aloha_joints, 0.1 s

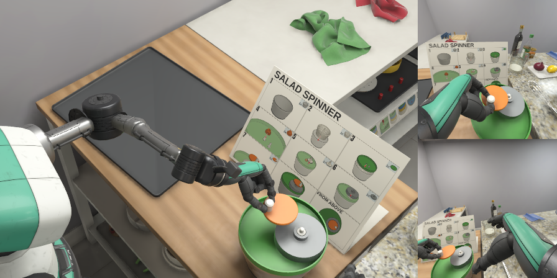R joints 21 62 26 119 -94 65 -136, 481 -306 1242, 38 69 -62, 92 -20 34, 96, tips 15 -12 123, 21 106 124, 4 106 125, -13 107 122, -28 104 102. L joints 80 27 -67 109 35 -83 110, 551 -45 1091, 28 -55 -79, -91 -42 -3, 6, tips 15 -32 124, 16 -60 125, 6 -45 62, -10 -42 56, -22 -42 51. Torso joints 270. Base. Camera 149 -546 2035, 30 58 -76, 90 -44 1
[1.395, 0.464, -1.166, 1.906, 0.616, -1.452, 1.923, 0.06, 0.015, -0.032, 0.124, 0.016, -0.060, 0.125, 0.006, -0.045, 0.062, -0.010, -0.042, 0.056, -0.022, -0.042, 0.051, 0.363, 1.074, 0.447, 2.075, -1.644, 1.141, -2.376, 1.00, 0.015, -0.012, 0.123, 0.021, 0.106, 0.124, 0.004, 0.106, 0.125, -0.013, 0.107, 0.122, -0.028, 0.104, 0.102, 0.270, 0.000, 0.000, 0.000]

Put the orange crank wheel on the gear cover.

[1.394, 0.426, -1.173, 1.863, 0.598, -1.437, 1.928, 0.00, 0.017, -0.051, 0.117, 0.018, -0.041, 0.118, 0.006, -0.045, 0.062, -0.010, -0.042, 0.056, -0.021, -0.041, 0.051, 0.362, 1.073, 0.448, 2.073, -1.643, 1.141, -2.379, 1.00, 0.015, -0.012, 0.123, 0.021, 0.106, 0.124, 0.004, 0.106, 0.125, -0.013, 0.107, 0.122, -0.028, 0.104, 0.102, 0.270, 0.000, 0.000, 0.000]
